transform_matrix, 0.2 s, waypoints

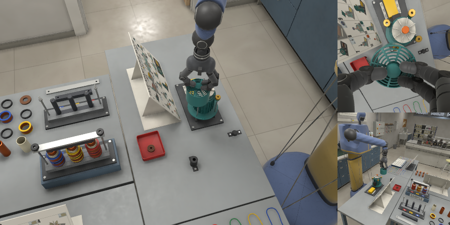R 695 -277 325, -2 1 -100, -92 40 2, 20, tips 0 -24 160, 15 20 161, -15 18 161. Base. Camera 1033 484 1357, -15 -54 -83, -96 27 0
matrix: -0.401 -0.916 -0.018 0.695 -0.916 0.401 0.012 -0.277 -0.004 0.022 -1.000 0.325; gripper: 0.020; thumb: 0.000 -0.024 0.160; index: 0.015 0.020 0.161; middle: -0.015 0.018 0.161
base: 0.000 0.000 0.000

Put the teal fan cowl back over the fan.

matrix: -0.471 -0.882 -0.030 0.661 -0.882 0.471 0.012 -0.312 0.003 0.032 -0.999 0.347; gripper: 0.005; thumb: 0.000 -0.012 0.154; index: 0.015 0.010 0.156; middle: -0.015 0.009 0.156
